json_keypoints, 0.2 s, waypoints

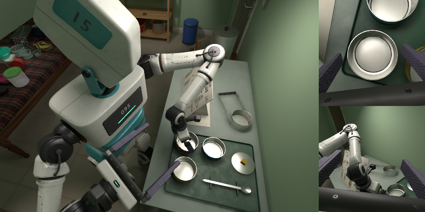R 345 -63 1275, 20 98 -7, 91 -21 -35, 128. L 351 180 917, 23 23 -94, 70 -71 0, 128. Base. Camera 470 -227 1732, -36 49 -79, 83 56 -3
{"right": {"points": [321.3, -180.7, 1283.1, 277.6, -47.8, 1300.8, 412.6, -78.9, 1248.6]}, "left": {"points": [323.2, 152.4, 1030.1, 402.8, 127.7, 916.4, 298.9, 233.1, 917.1]}, "base": [0.0, 0.0, 0.000]}

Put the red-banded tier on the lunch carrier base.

{"right": {"points": [321.5, -180.7, 1283.0, 277.8, -47.8, 1300.7, 412.8, -79.0, 1248.5]}, "left": {"points": [324.2, 153.9, 1005.4, 403.4, 127.2, 891.8, 302.1, 235.1, 892.3]}}
